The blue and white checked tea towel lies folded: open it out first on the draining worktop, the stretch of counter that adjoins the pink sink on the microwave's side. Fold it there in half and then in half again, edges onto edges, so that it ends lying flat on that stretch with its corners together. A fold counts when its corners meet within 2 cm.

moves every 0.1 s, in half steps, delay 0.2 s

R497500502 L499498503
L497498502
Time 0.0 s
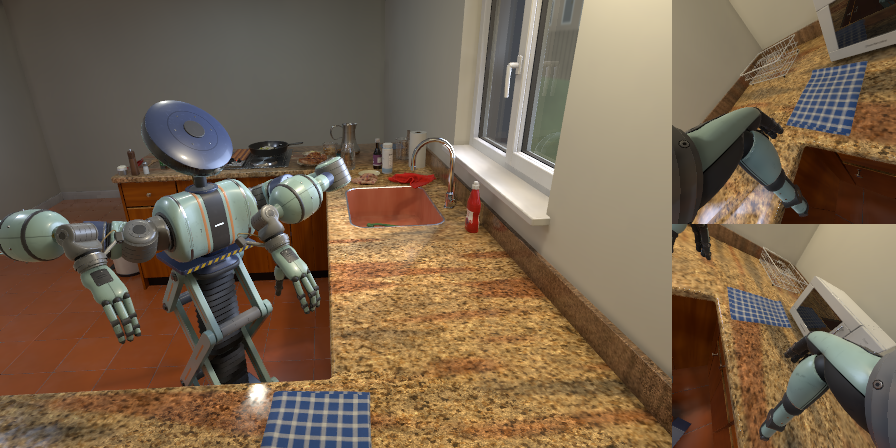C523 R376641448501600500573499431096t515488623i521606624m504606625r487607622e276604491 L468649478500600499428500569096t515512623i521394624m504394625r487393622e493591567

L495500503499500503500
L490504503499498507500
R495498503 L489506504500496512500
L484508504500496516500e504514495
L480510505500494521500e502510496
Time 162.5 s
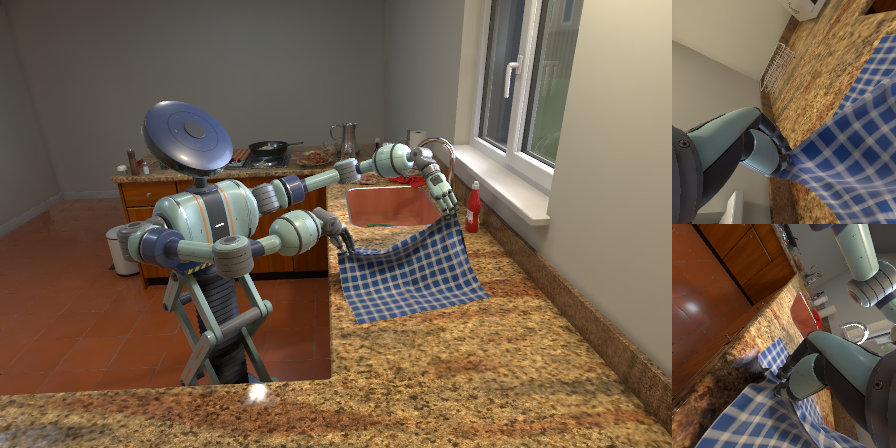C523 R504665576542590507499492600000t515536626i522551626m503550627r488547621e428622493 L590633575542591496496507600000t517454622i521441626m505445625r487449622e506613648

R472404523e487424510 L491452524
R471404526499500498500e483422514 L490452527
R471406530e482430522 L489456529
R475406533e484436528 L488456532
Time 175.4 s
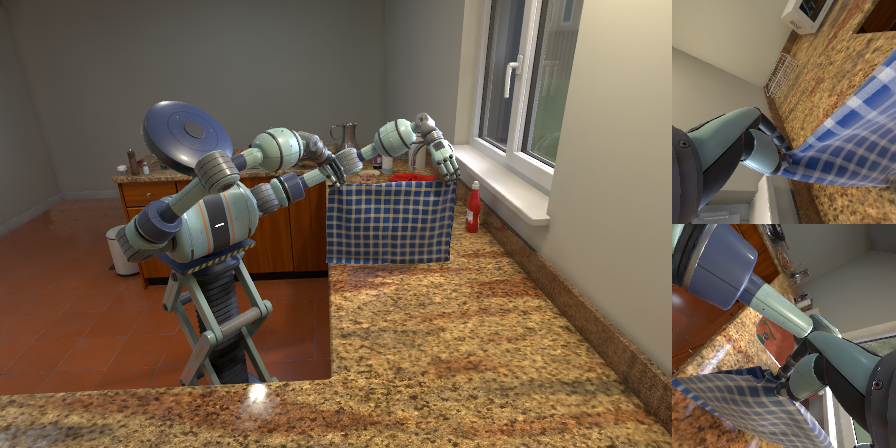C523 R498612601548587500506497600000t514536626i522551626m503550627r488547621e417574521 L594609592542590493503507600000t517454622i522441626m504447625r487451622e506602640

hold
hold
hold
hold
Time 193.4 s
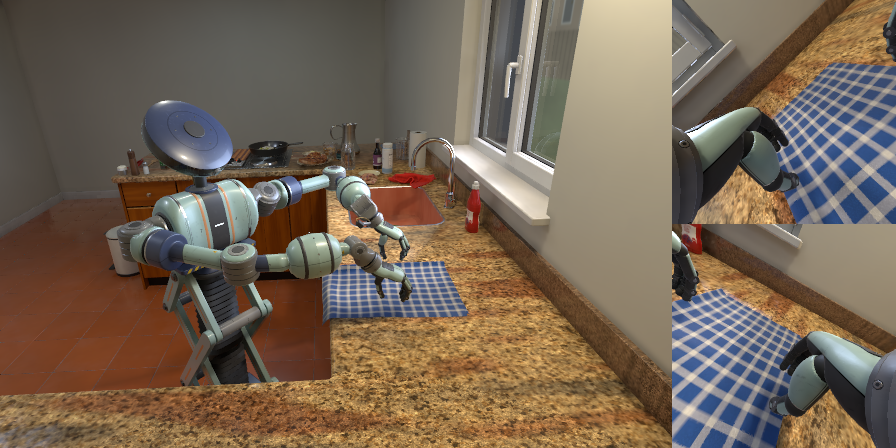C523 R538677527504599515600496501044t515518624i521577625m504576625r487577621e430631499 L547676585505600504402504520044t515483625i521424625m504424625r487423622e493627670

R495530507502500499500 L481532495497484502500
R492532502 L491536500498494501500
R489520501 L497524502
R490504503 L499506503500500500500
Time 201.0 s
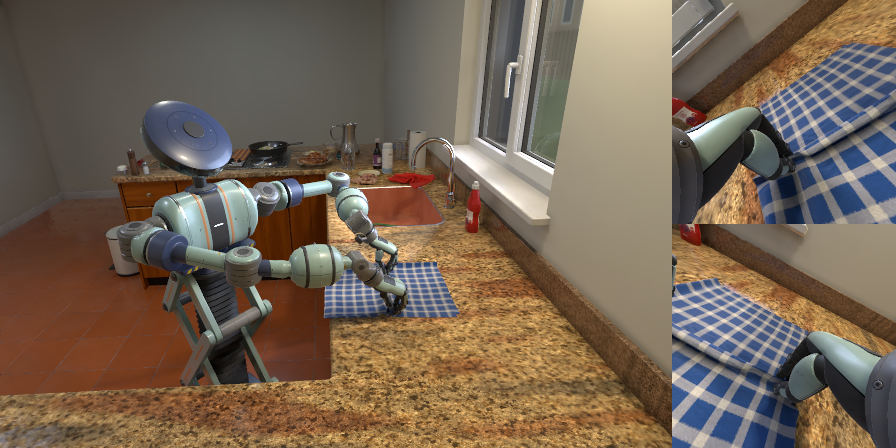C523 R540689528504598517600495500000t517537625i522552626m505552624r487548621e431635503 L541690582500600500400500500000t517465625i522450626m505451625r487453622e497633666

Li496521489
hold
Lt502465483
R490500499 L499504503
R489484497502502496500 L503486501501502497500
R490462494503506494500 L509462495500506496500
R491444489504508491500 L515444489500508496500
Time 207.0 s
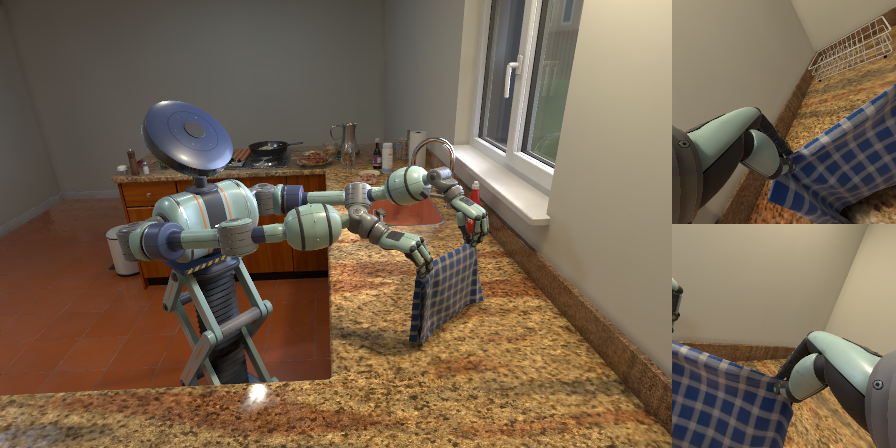C523 R556636492555583490559453434000t517538624i521552626m504552624r487547621e430612502 L597636527513598485436520574000t518464625i522449626m506451625r487453622e514623601

R447522560500502504500e494524478 L447518560493500495500
R442526560e496532477 L440524564493500495500e489536587
R438534561e494526478 L435532564492500493500e480532594
R438540561499500503500 L435538564490500494500e474522595
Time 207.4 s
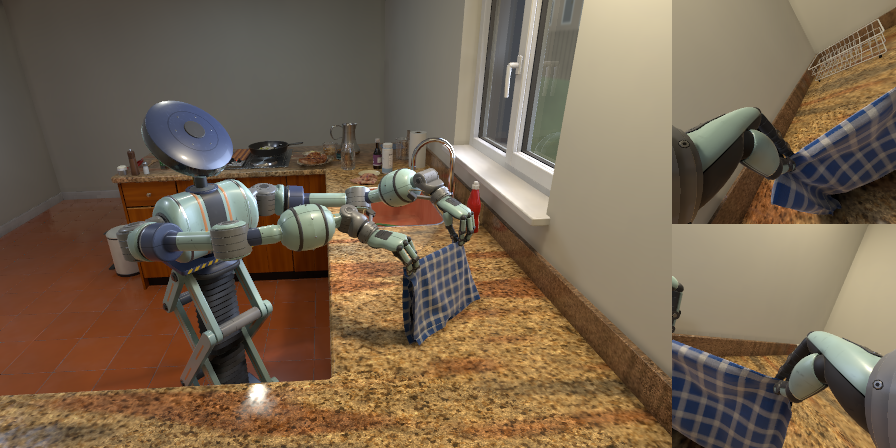C523 R549639501554583489559453434000t517538624i521552626m504552624r487547621e427612494 L590639535516597483436524573000t518464625i522449626m506451625r487453622e514633621

R441550559500500504500e498536488 L438546561490500494500
R446554554e500556488 L441552559490500494500
R451556547502500503500 L446556554493500495500
R454558545e503556498 L450558549494502497500
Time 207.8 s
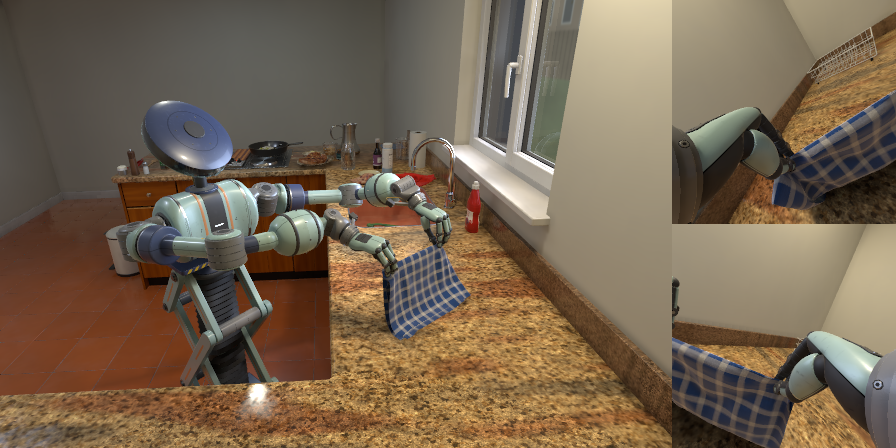C523 R536647513553584489559454433000t517538624i521552626m504552624r487547621e425616489 L577647548522595477437532571000t518464625i522449626m506451625r487453622e507637647

R457562545 L451562547494502497500
R457564545 L453564547493500495500
R457564545e499580507 L454566549495500496500
R460560543e496588509 L455562546495500496500
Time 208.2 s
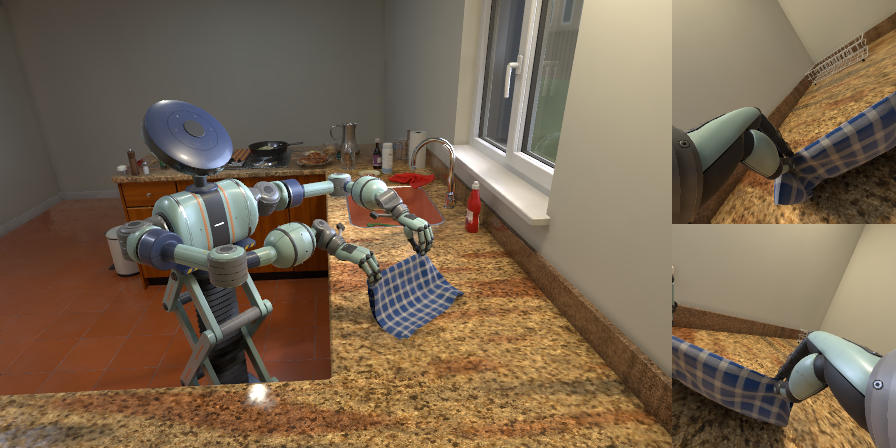C523 R526660523552585490559456433000t517538624i521552626m504552624r487547621e425627488 L567659558526592471439539569000t518464625i522449626m506451625r487453622e497631665

R464558539501498502500e494576510 L458560540495500496500
R467550535e493564511 L461554536496502498500
R471548530e492562514 L465552531497502499500
R477540525e488558511 L474542527498500497500
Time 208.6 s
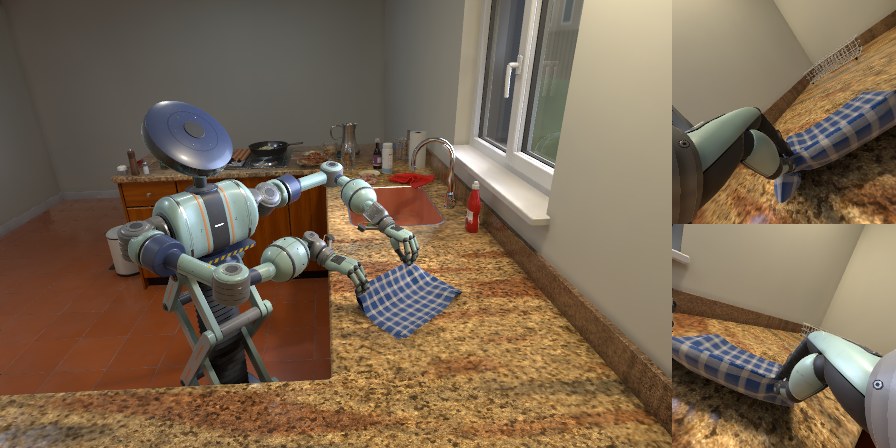C523 R516675534552585491560456433000t517538624i521552626m504552624r487547621e425642490 L557674569530590467440544567000t518464625i522449626m506451625r487453622e489623674

R484536516e489546509 L480538518499500498500
R493530508e490536506 L488532511
R498516504e494524506 L494522506
R497506502e496512500
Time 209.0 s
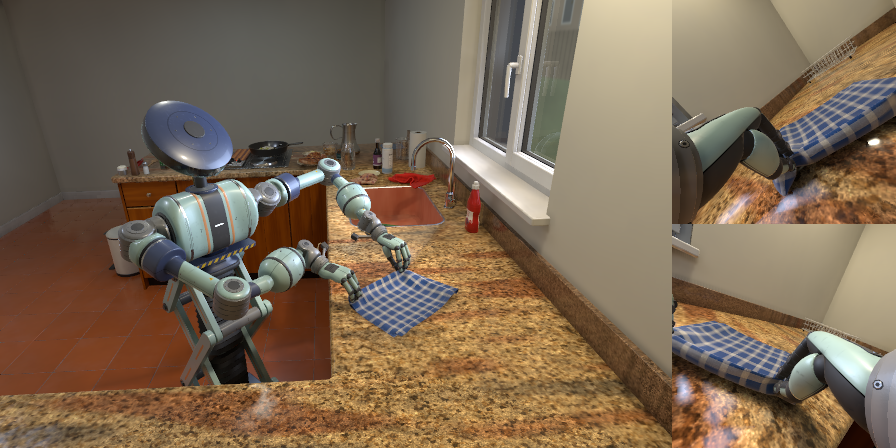C523 R512684539552585491560457433000t517538624i521552626m504552624r487547621e423654493 L552684573531589465441546566000t518464625i522449626m506451625r487453622e486622677

hold
hold
hold
L496502505
hold
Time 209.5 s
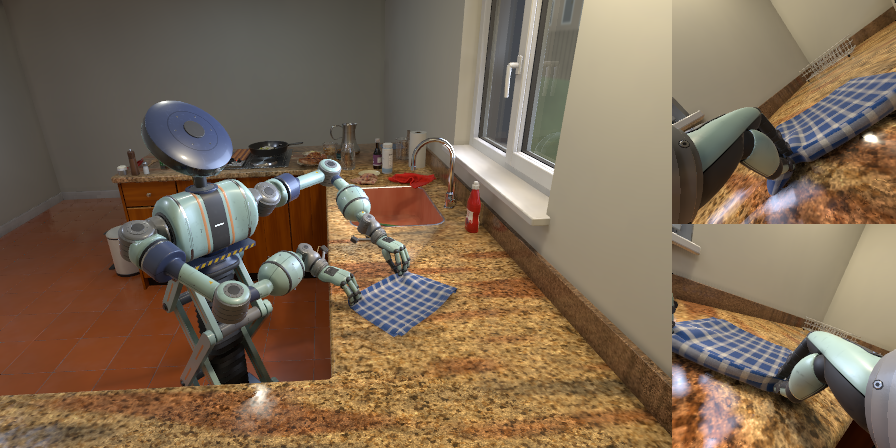C523 R511686539552585491560456433000t517538624i521552626m504552624r487548621e422657493 L552686574531589465441546567000t518464625i522449626m506451625r487453622e487623676

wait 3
R498498504502500503500 L497502506504498502500
R496498505506500506500t502527488i498484493m501496498r500503501 L496500505507498505500t501472487i497517492m499504496r500497500
R496498505508500507500t500508496i500500498m500506500r500508500 L494500506509500508500t499490495i499501498m499493499r500489501
R496500505508500507500t499490500i501513501m500516502r499519501 L494500506509500508500t498509500i499485500m498483501r500480501
R496498505508500507500t500484500i502517499m500516501r500520500 L496498505509500508500t497514500i499482499m499487500r499478501
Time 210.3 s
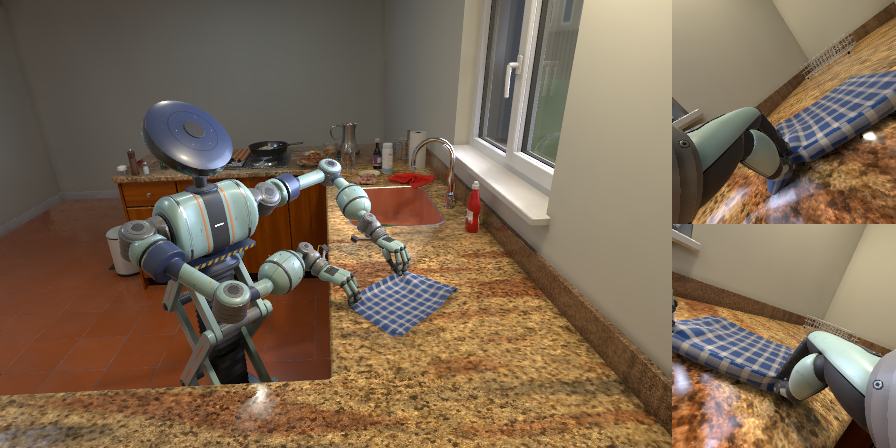C523 R511686539550586492561458432000t517538624i521552626m504553624r487548622e422657493 L552686574529590468440544567000t518464625i522449626m506451625r487453622e487622676

R496498505508500507500t499481501i502517499m500514501 L496498505509500508500t498518501i499481499m499484501r501486499
R496498505508500507500t500490500i501510499m500506500r501507499 L494500506509500508500t499510500i499490499m500492500
R496498505508500507500t500497500i501503500m500501500 L493500504509500508500t500503500i500497500
R496496505507500508500t500501500 L495498503509500508500t500499500
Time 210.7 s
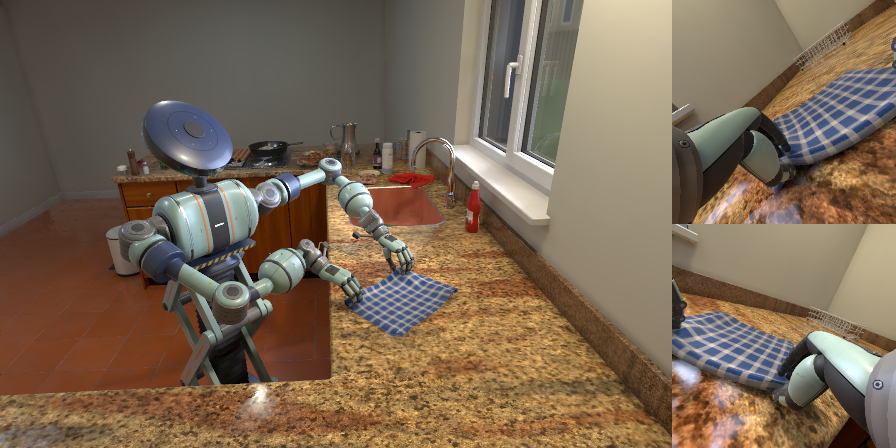C523 R511687540545589498563467429028t515525624i520567625m504569625r487569622e422658493 L551686575522594475437533571026t515474624i521432625m504435625r487430622e488621675

R496498505507500508500m500499500 L495498503509500508500
R496498505507500505500e501492495 L496498505509498508500
R496498505507500505500t500499500i500502500m500502500r500502500 L496498505508498507500t500502500i500499500m500498500r500498500
R490496510 L490498510505500504500t500502500
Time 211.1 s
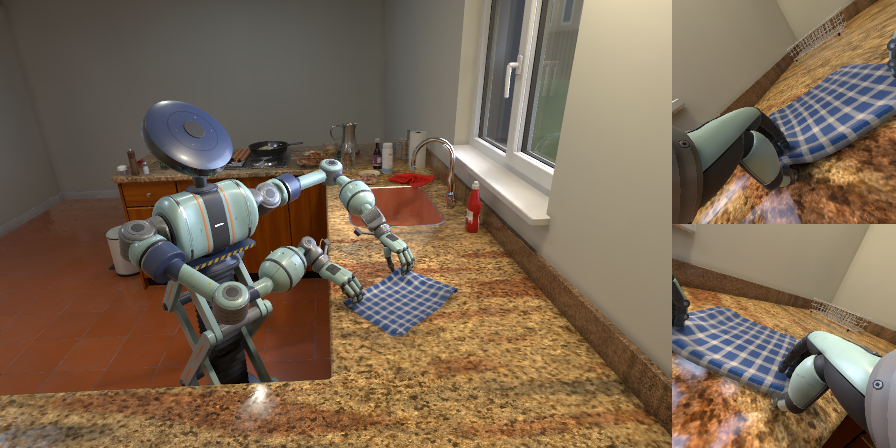C523 R510687541540591503564474428033t515523624i521571625m504570625r488571621e422658493 L551686575516597482436524573033t515477624i521429625m504429625r488429621e489622674

R482498517501500502500e500498500 L483498519
R480496521t500499500 L479494524
R481488523 L479488524
R483476519e508480498 L483478519
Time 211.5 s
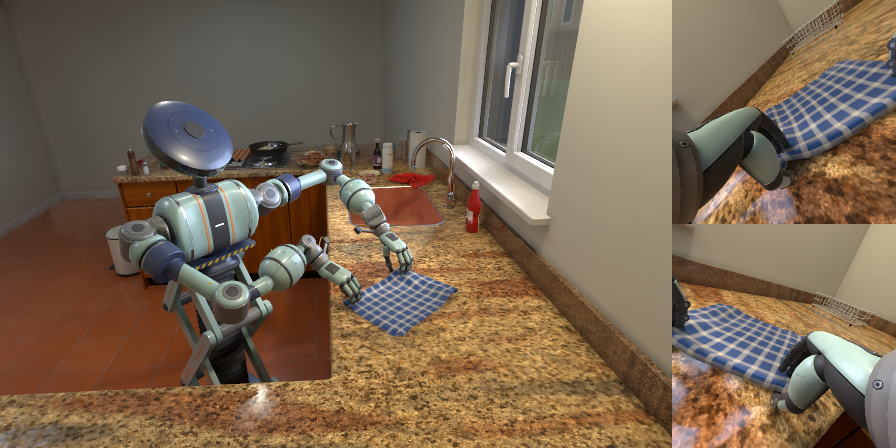C523 R509687542537592507565479427035t515522624i521572625m504572625r488572621e422657493 L549686577511598487435517574035t515478624i521428625m504428625r488428621e488621675

R489464513e513454490 L489464513
R496450505e514436488 L495450507
R497442499e508430482 L499444503
R503460485497492499500e497448470 L511462503501506497500
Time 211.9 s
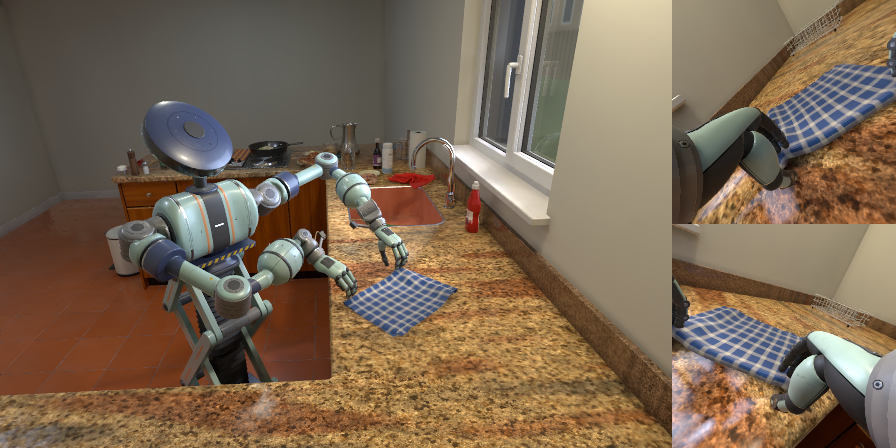C523 R505682546537592507565479427036t515522624i521573625m504572625r488573621e424652493 L545682581511598487434518573036t515479624i521428625m504427625r488427621e484615677

R509484467495482499500 L525486504499512494500
R514494453492472498500 L536498503496518493500
R518492446489468497500 L543498503496520493500
R517494444488468495500 L545498502496520493500
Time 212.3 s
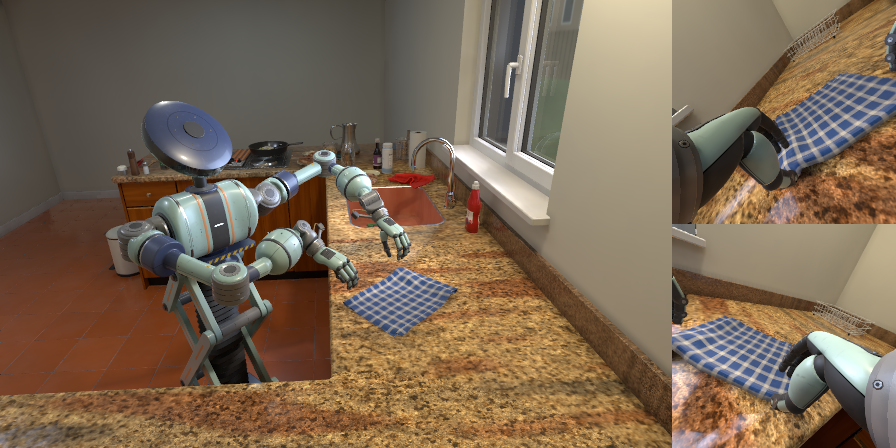C523 R506674543537592507570477432036t515522624i521573625m504572625r488573621e424640488 L548674581513598486438519576036t515479624i521428625m504427625r488427621e484613678

R517494444490468494500e459490445 L544496505496520493500
R518494446491468496500e460488449 L542496506495520491500
R518494446491468496500e461494456 L542498506497522490500
R518498446492468493500e465498462 L540502502497522490500
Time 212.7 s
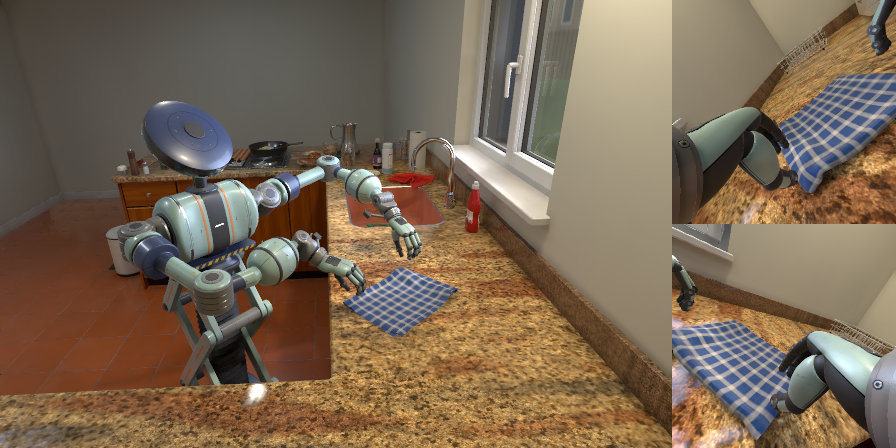C523 R510673531539592509583470453036t515522624i521573625m504572625r488573621e416637475 L558673581514597481452524584036t515479624i521428625m504427625r488427621e487619675

R520500447491468492500e468496468 L541502500495520491500
R520504450492466491500e471498473 L538504499495520491500
R521506451492468491500e480496481 L537506500495520491500
R523508452494468490500e486488487 L535508496492520491500
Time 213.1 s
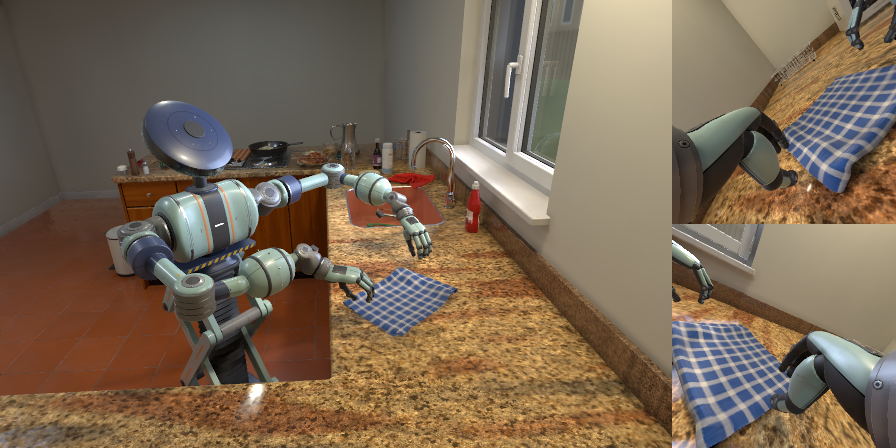C523 R515673519540591511590463478036t515522624i521573625m504572625r488573621e408635466 L568673580517595474467530590036t515479624i521428625m504427625r488427621e492626671

R523512455495468487500e494482494 L534512495492520491500
R522514458495468487500 L534512495494518490500
R520520463497468486500 L530514492494518490500
R525514458497472483500 L529514490492518491500
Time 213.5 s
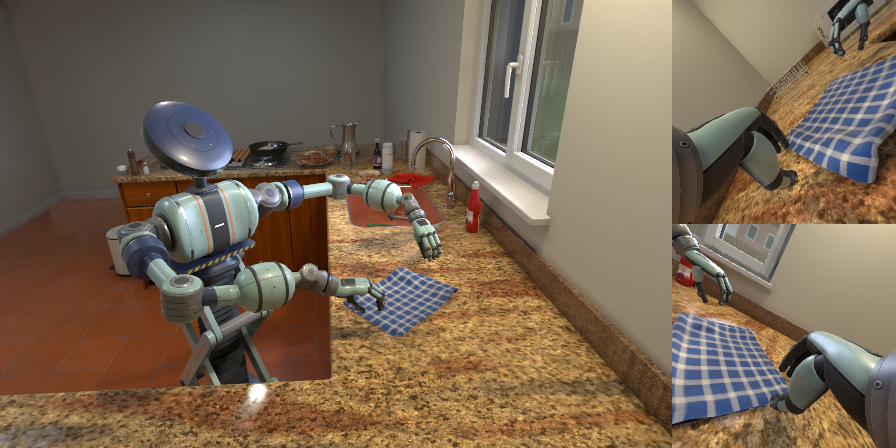C523 R521675508544588517589455503036t515522624i521573625m504572625r488573621e403632462 L577675578518592466484536592036t515479624i521428625m504427625r488427621e498636664

R524512454496474481500e559440556 L527516491492516491500
R524508454495472482500e559484559 L527516491492516491500
R519514464494468485500 L527514491492518491500
R514516471496472489500 L522514490493516492500
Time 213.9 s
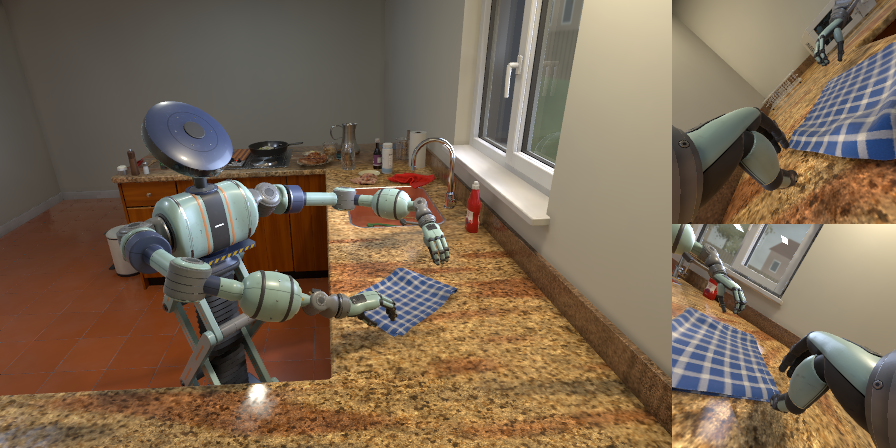C523 R528679497550583524580445523036t515522624i521573625m504572625r488573621e408621467 L585678575520589459500542591036t515479624i521428625m504427625r488427621e503645653

R510514481497478490500 L513512490496512493500
R501508490499486494500e535574549 L502504496498506497500
Re521552532 L495500503499502498500
L491496505
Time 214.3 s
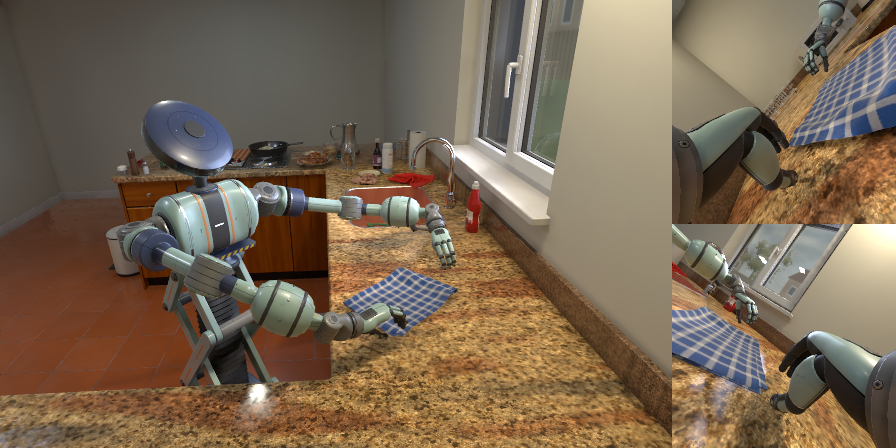C523 R533682490552580532569440539036t515522624i521573625m504572625r488573621e417626476 L591680573519586452512547588036t515479624i521428625m504427625r488427621e508648638

hold
hold
hold
L492500502
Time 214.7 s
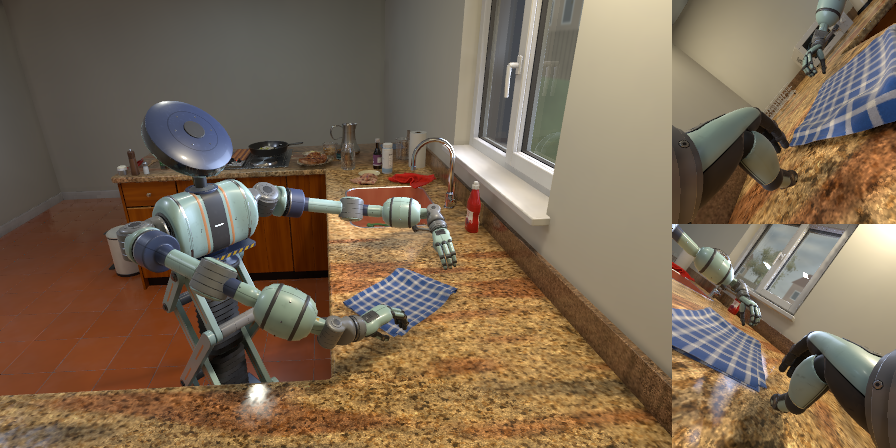C523 R534682489552579534566439543036t515522624i521573625m504572625r488573621e418629477 L591681572519585451515547587036t515479624i521428625m504427625r488427621e509648636

R490500503 L492500502
hold
hold
hold
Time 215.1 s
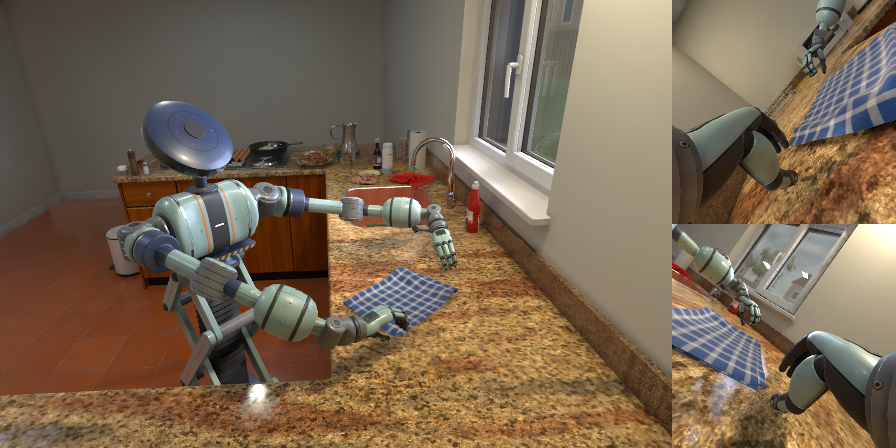C523 R534683489552579534566438542036t515522624i521573625m504572625r488573621e418630477 L592681572519585451515547587036t515479624i521428625m504427625r488427621e509648636

L481496490503508501500t500503500i500497500m500498500r500497500
L468492479507520501500t500506500i500494500m500494500r500494500
L459490473512526500500t500509500i500491500m500491500r500491500
L455490470513530499500t500511500i500489500m500489500r500489500
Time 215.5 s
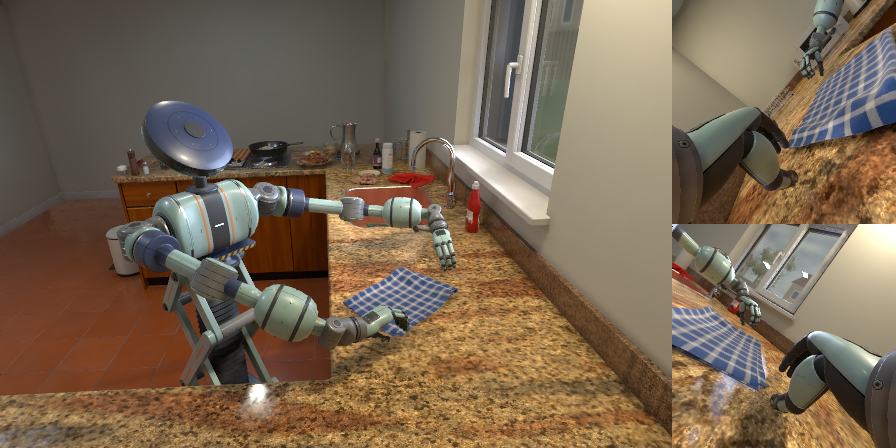C523 R534683489552579534566439543036t515522624i521573625m504572625r488573621e419630478 L590681571517586452519545587038t515480624i521427625m504426625r488426621e509648635

L452490468513532499500t500512500i500488500m500489500r500489500
L452488468514532501500t500512500i500488500m500489500r500488500
L450490469514532501500t500512500i500489500m500489500r500489500
L447490468513532502500t500511500i500489500m500489500r500489500
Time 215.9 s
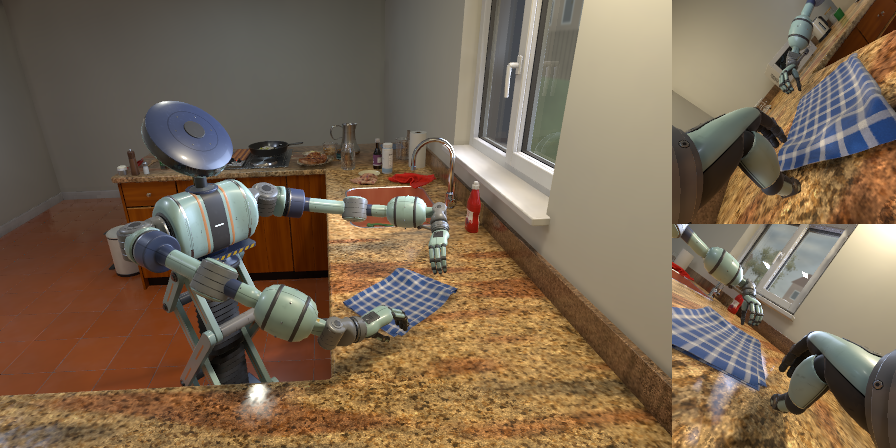C523 R534683489552579534566438542036t515522624i521573625m504572625r488573621e418630478 L583679565508590457537538585060t515491624i521415625m504415625r488415622e512645627

L445492469513532499500
L445492469513530499500
L444494470513530499500
L444496470512530498500
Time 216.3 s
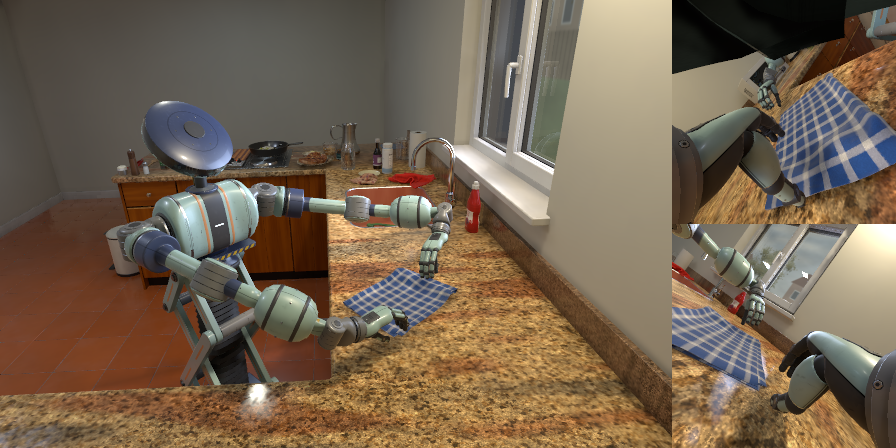C523 R534683489552579534566438542036t515522624i521573625m504572625r488573621e418630478 L573678557497595468559527576089t515505624i521401625m504402625r488401622e514640616

L442500471513530495500
L441500469512532493500e497488446
L442504471512532493500
L443502473512530493500
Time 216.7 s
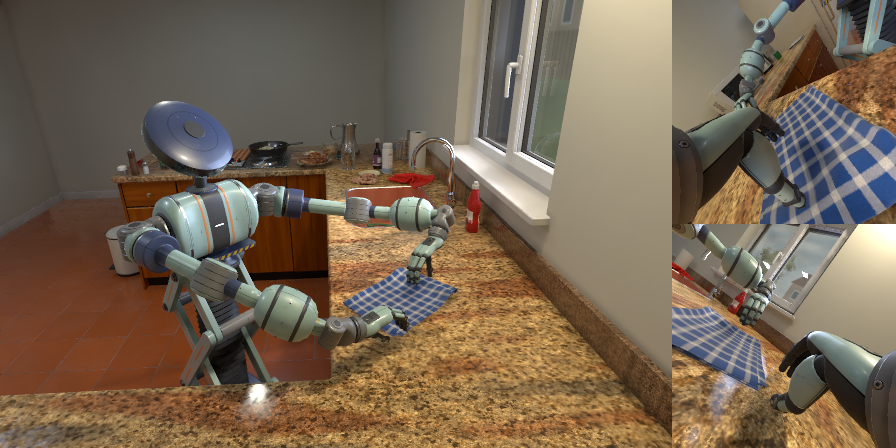C523 R534683489552579534566438542036t515522624i521573625m504572625r488573621e418630478 L563678550494598479576518562089t515505624i521400625m504401625r488401622e514639609

L442506471512530493500
L444506470510530494500
L445506472510530494500
L446508473512530493500
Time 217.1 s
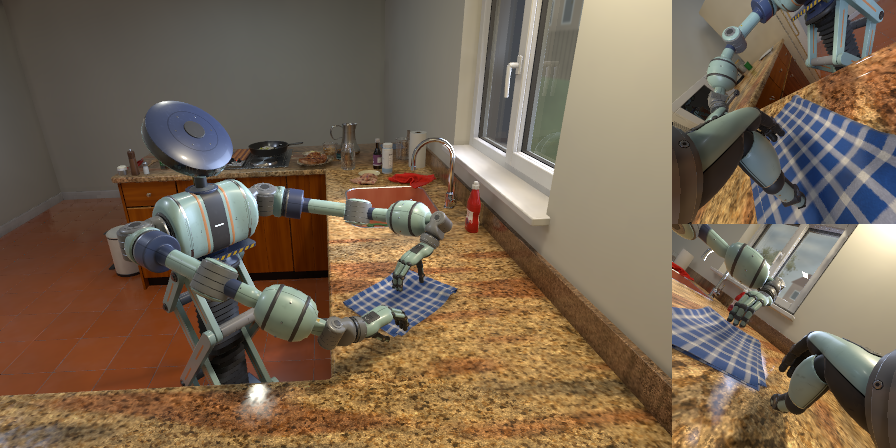C523 R534683489552579534566438542036t515522624i521573625m504572625r488573621e418630478 L554679544495599489588509546089t515505624i521400625m504401625r488401622e514639606

L451516475510526494500
L460524482507522496500
L474532492503512498500
L488536500502504499500
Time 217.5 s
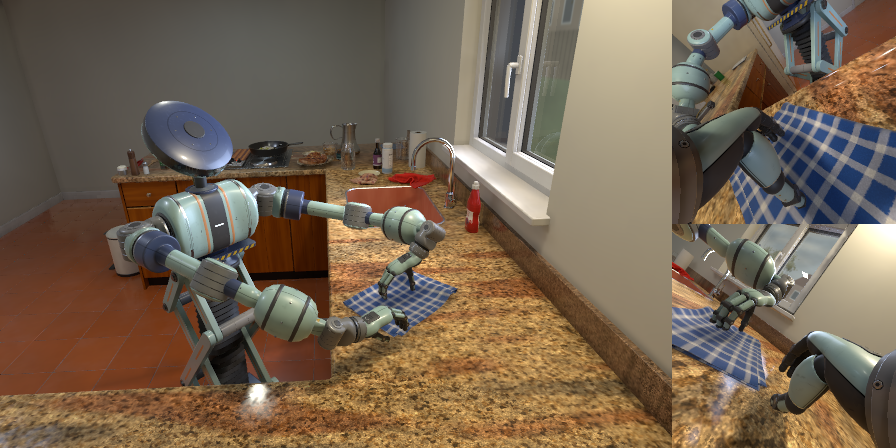C523 R534683489552579534566438542036t515522624i521573625m504572625r488573621e418630478 L544681538499600498597502526089t515505624i521400625m504401625r488401622e513641601

L495522503
hold
L493498504
hold
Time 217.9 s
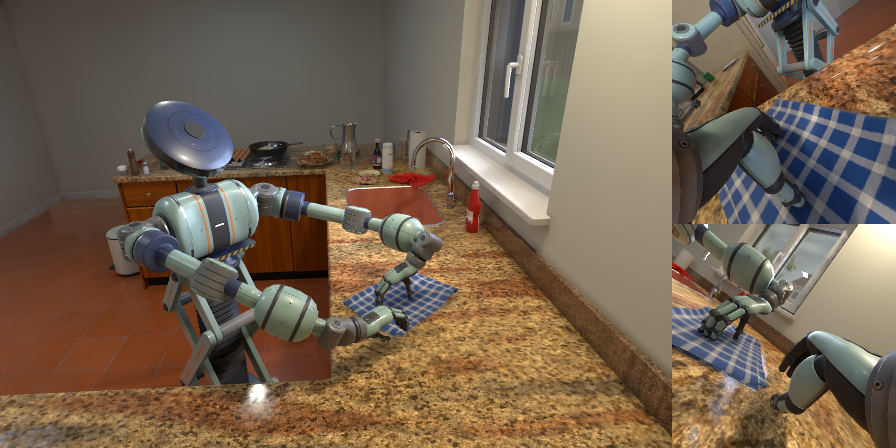C523 R534683489552579534566439542036t515522624i521573625m504572625r488573621e418630477 L542688536500600501598500520089t515505624i521400625m504401625r488401622e512644599

hold
L495502503
L495504503
L493504504
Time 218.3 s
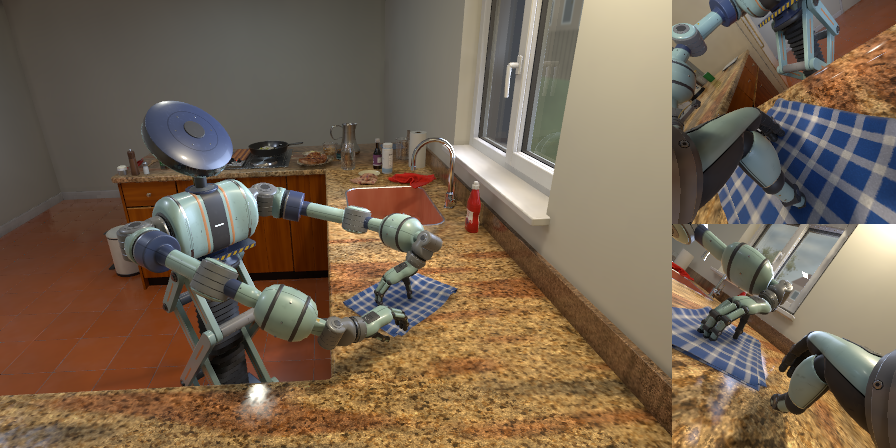C523 R534683489552579534566438542036t515522624i521573625m504572625r488573621e418630477 L542688536500600501598500520089t515505624i521400625m504401625r488401622e512644599

L493504504
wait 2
Lt501500500m500499501
L495504503498500501500m500498501
L495504503499496503500
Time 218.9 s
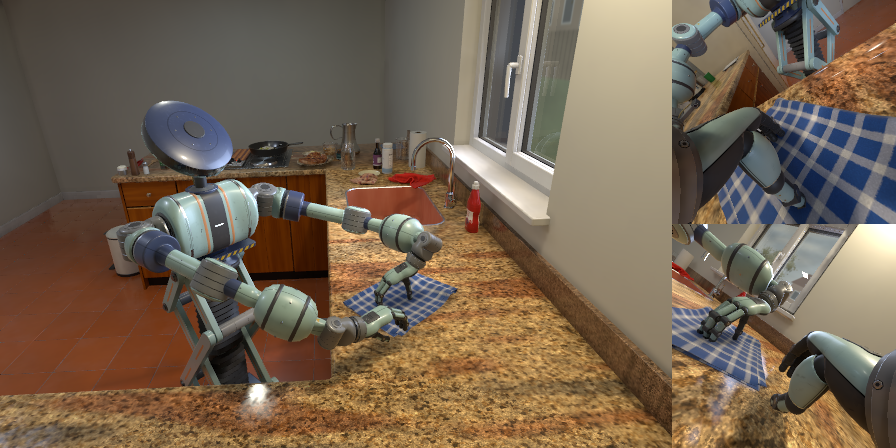C523 R534683489552579534566438542036t515522624i521573625m504572625r488573621e418630478 L542689536500600500598500520089t514506624i521401625m504401625r488401622e512644599

L495504503500488500500
L495504503502478499500m500499500
L496504505500468500500
L496504505500462500500
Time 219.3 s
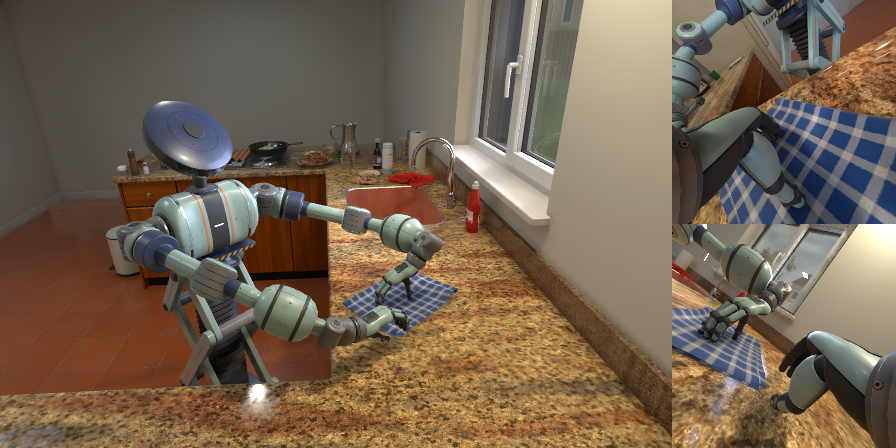C523 R534683489552579534566438542036t515522624i521573625m504572625r488573621e418630478 L542689536499600500597501526091t514506624i521401625m504400625r488401622e512644600

L497504502500462500500
L498504501500460500500m499501500
L498504504500460500500t502500500
L498504504500460500500t503500501
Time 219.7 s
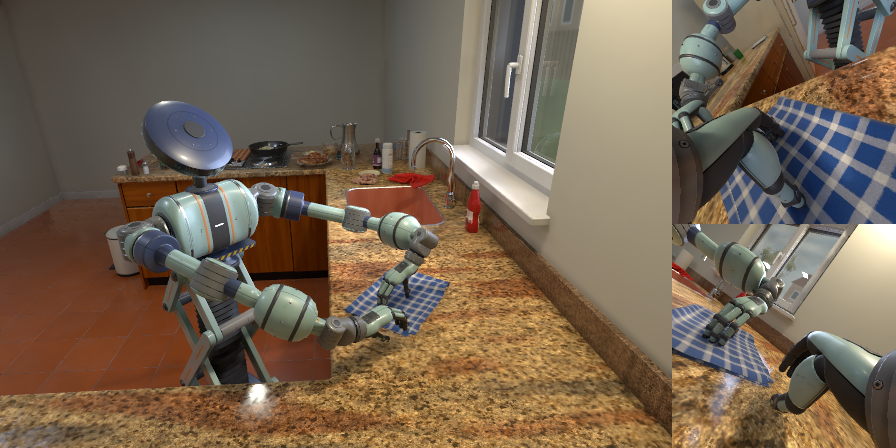C523 R534683489552579534566438543036t515522624i521573625m504572625r488573621e418630478 L541689536499600499588501547091t514506624i521401625m505399625r488401622e512647608

L497504502500460500500
L497506502500460500500m499501501
L497506502500460500500
L497504502500460500500t502500500i500502500
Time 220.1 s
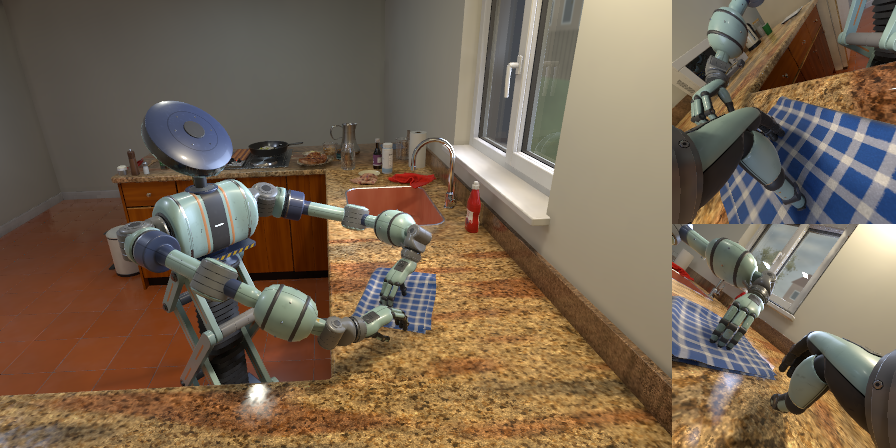C523 R534683489552579534566438542036t515522624i521573625m504572625r488573621e419630478 L541689536499600499568501573091t514507625i521401625m504400625r488401622e512649617

L497504502500462500500t501496501i500504501m500502500r500504500
L497506502498462501500t501491502i500506501m500503500r500506500
L495506503498460501500t501489502i500506501m500504500
L494504501500460500500t502492502
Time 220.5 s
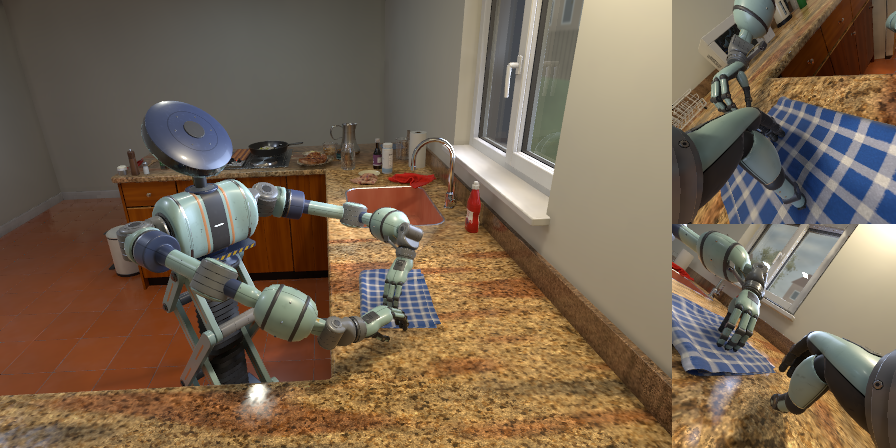C523 R534683489552579534566438542036t515522624i521573625m504572625r488573621e419630478 L541689536500600499545501589088t514506625i521403626m504401625r488403622e511650625

L494504501500460500500t503495501i500501500r500502500
L494504501498462501500t503499500
L493506499498462501500t503501500i500498500m500499500
L493504499499460503500t503502500
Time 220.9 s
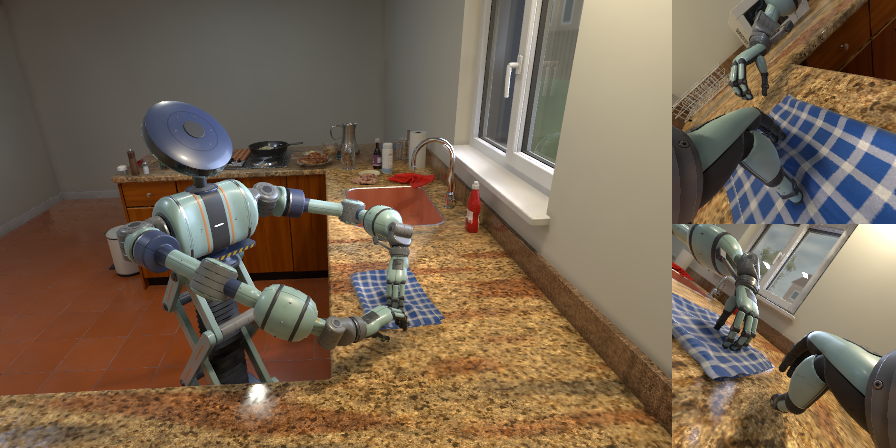C523 R534683489552579534566438542036t515522624i521573625m504572625r488573621e419630478 L540689535501600499517500599079t512500626i521407626m504404625r488407622e510650633

L491504500499460503500t503502500r500501500
L491504500498462501500i500499500
L491504500498462501500
L491504500498462501500m499500500
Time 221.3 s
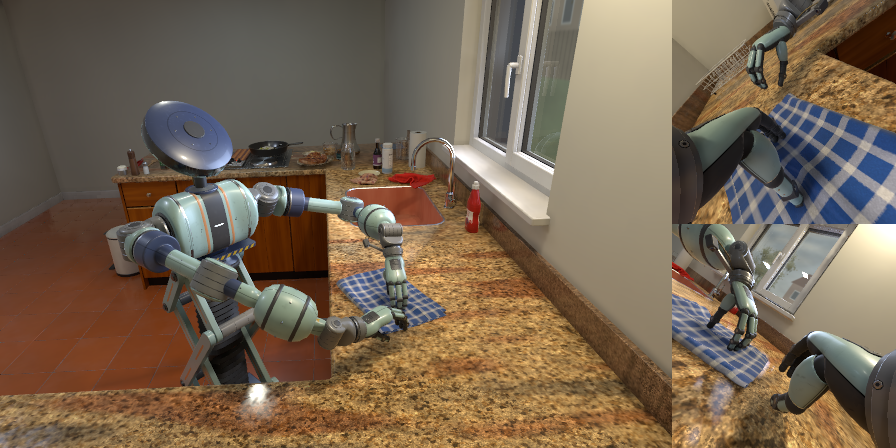C523 R534683489552579534566438542036t515522624i521573625m504572625r488573621e419630478 L539689535500600500491500600083t512503625i521406626m505404625r488408622e509649637

L491504500500462500500
L491506500500460500500
L492506498498460501500
L492506498498464501500
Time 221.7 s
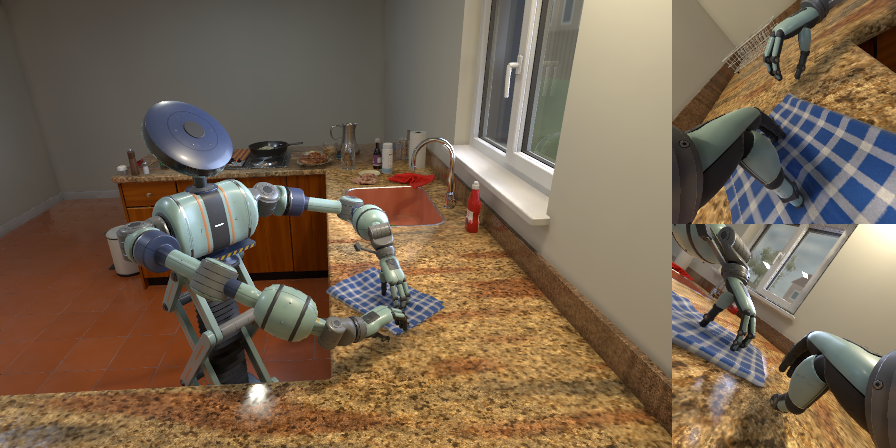C523 R534683489552579534566438542036t515522624i521573625m504572625r488573621e419630478 L538689534501600500461501592085t512504625i521405626m504404625r488408622e508649639

L491506500500470500500t503499500
L494506501500480500500
hold
Lt503500500i500499499
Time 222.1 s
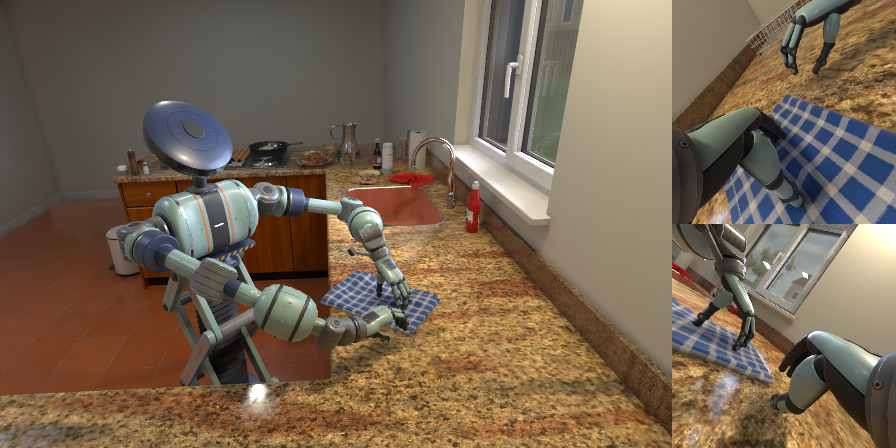C523 R534683489552579534566438542036t515522624i521573625m504572625r488573621e419630478 L537689534501600500440501580085t512504625i521405626m504404625r488408622e508650637

hold
hold
L494504501500494500500r500501500
L491504500500484500500
L486506499501474502500
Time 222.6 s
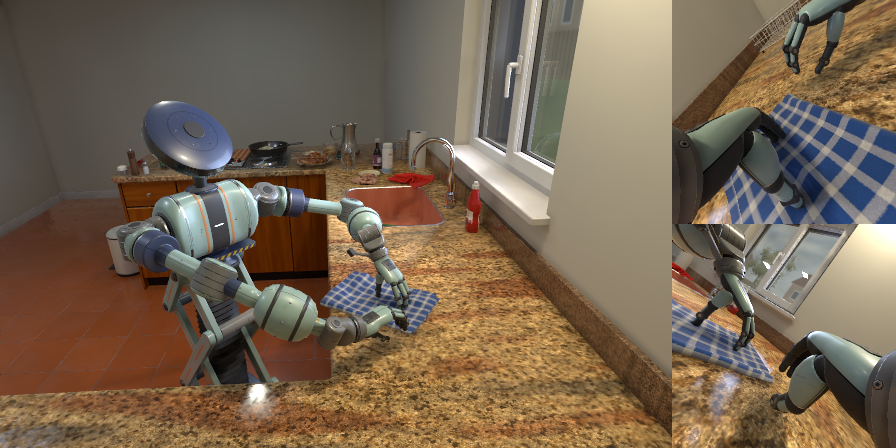C523 R534683489552579534566438542036t515522624i521573625m504572625r488573621e419630478 L537689534501600499438501578086t512505624i521404625m504404625r488408622e508650637

L478506498501468502500
L473504497500462500500m500501500
L465506495500460500500
L459506493501462502500
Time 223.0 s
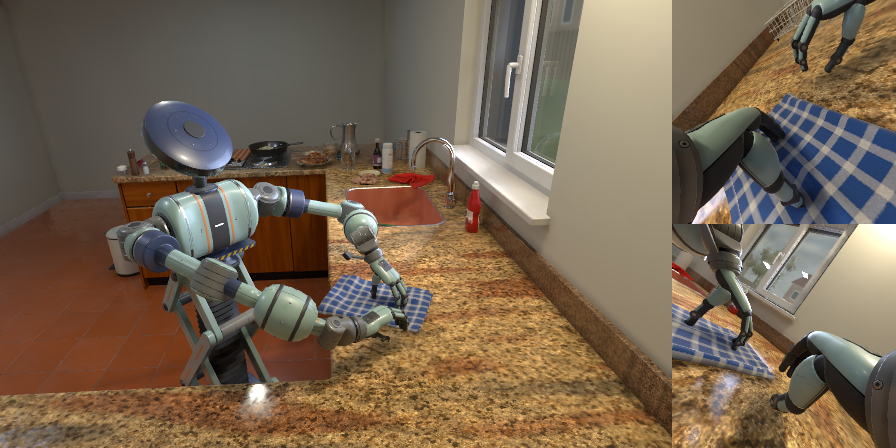C523 R534683489552579534566438542036t515522624i521573625m504572625r488573621e419630478 L534689533501600500423501564086t512505624i521404625m504403625r488409622e508652634

L455506493501462502500
L452506493500462500500
L449506492500462500500i500501500
L449506492501462502500
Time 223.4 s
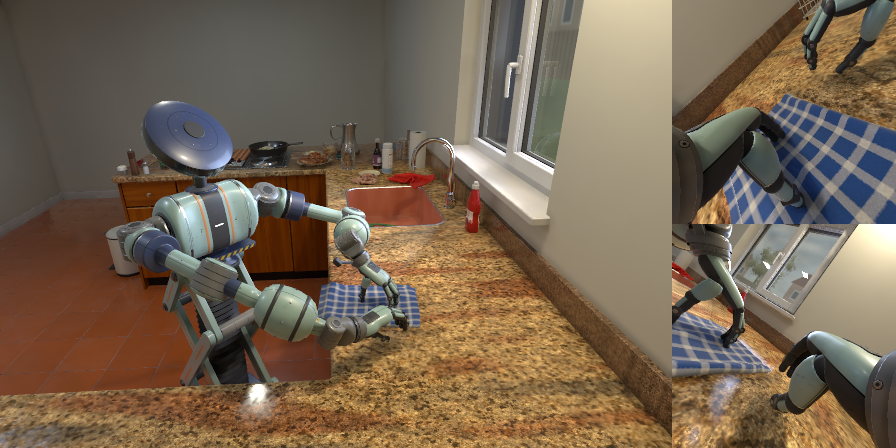C523 R534683489552579534566438542036t515522624i521573625m504572625r488573621e419630478 L527689532501600500410501543086t513504624i521404625m504403625r488409622e509656626

L451506491501464502500
L455506493500470500500
L458506494500476500500
L462506494501484502500
